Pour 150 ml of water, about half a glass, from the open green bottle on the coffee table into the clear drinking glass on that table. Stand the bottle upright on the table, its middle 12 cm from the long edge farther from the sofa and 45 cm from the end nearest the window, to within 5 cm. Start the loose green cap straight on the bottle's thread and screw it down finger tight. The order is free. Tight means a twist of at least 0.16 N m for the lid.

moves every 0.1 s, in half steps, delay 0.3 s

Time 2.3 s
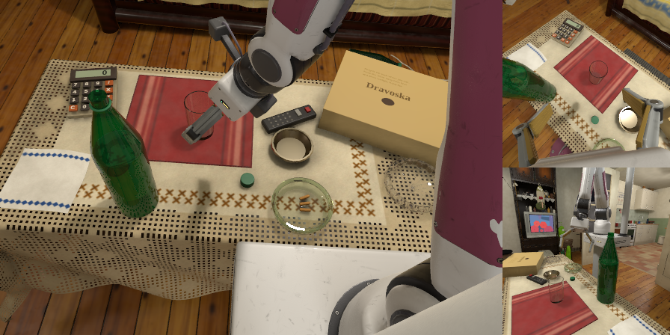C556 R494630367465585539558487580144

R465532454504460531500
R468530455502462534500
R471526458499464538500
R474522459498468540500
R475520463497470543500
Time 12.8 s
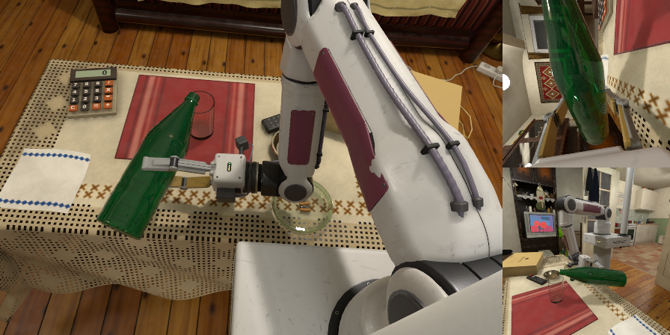C556 R466658349400507504508598518081

R499478498490500507500
R500478500490500507500
R500482500
hold
hold
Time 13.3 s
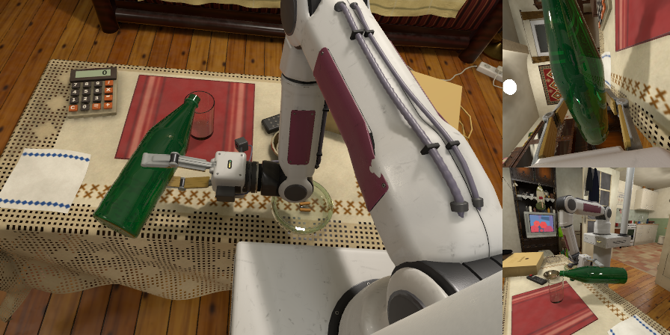C556 R466656349400504504504599510081

hold
hold
hold
hold
hold
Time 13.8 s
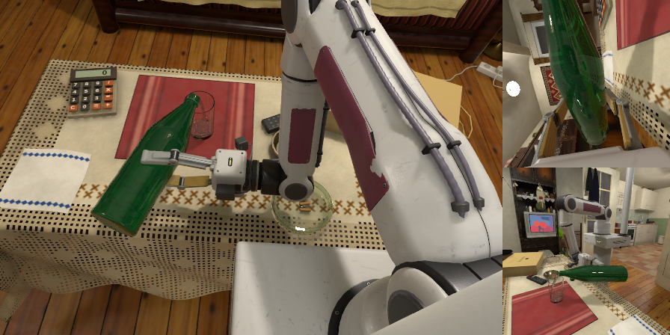C556 R466654349400503504503600508081

hold
R500494500499500503500
hold
hold
hold
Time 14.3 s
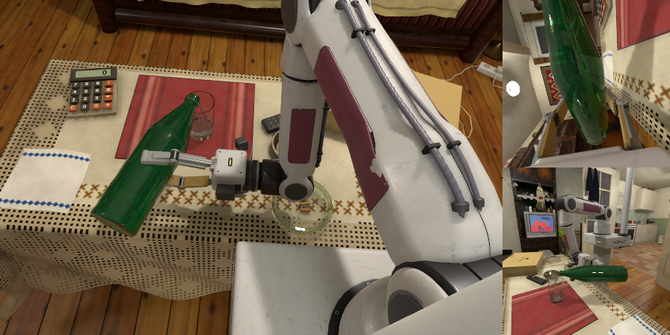C556 R466654349400503504503600508081

hold
hold
hold
hold
hold
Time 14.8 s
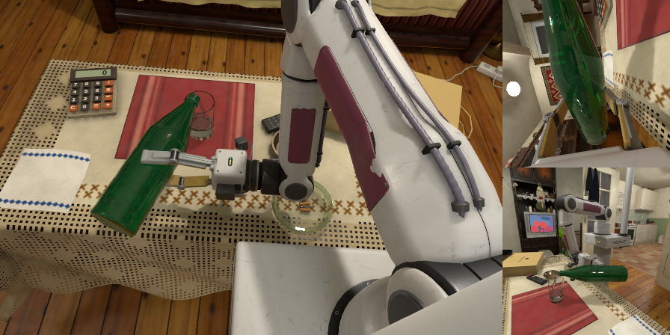C556 R466654349400503504503600508081

hold
hold
hold
hold
hold
